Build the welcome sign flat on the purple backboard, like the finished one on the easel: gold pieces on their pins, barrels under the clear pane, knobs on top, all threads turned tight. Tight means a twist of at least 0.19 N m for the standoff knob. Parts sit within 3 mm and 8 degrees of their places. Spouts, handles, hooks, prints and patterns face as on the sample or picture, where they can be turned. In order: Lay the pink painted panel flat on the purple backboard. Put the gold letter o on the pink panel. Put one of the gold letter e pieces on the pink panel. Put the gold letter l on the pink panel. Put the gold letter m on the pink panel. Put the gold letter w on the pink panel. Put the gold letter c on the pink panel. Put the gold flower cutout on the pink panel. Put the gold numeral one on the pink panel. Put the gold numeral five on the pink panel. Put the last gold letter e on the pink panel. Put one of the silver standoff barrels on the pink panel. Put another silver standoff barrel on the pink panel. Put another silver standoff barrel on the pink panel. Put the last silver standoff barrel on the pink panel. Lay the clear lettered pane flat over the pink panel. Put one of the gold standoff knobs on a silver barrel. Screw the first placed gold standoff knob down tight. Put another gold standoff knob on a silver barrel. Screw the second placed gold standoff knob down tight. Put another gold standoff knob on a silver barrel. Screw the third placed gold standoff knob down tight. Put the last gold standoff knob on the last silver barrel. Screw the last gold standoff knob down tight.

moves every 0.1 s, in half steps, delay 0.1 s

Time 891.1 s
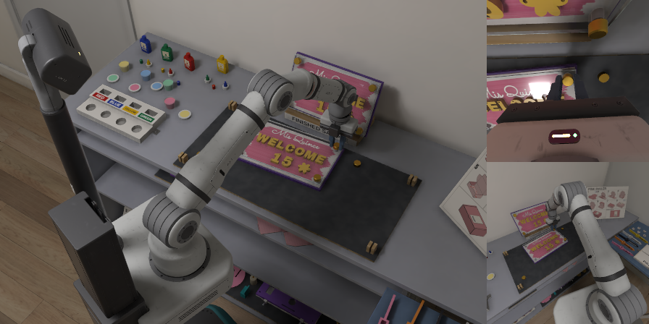C548 R562859589500600501591500459022e507749534

R500500500500382500500
R500500500500384500500
R500500500499384501500
R500498500500384500500
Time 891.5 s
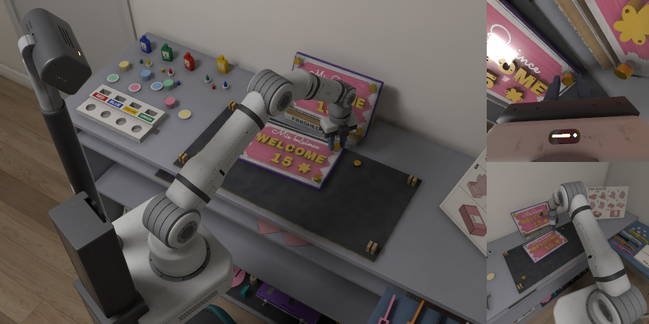C548 R562859589500600501590500543030e507749534

R500498500500382500500
R500498500500382500500
R500500500500384500500
R500500500500384500500
